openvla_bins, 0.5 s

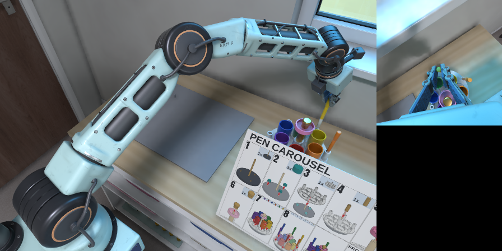R 444 -83 853, 44 36 82, 58 58 -56, 12. Base. Camera 822, -4 -67 -74

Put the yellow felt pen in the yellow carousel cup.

128 140 141 128 128 128 16 128 128 128
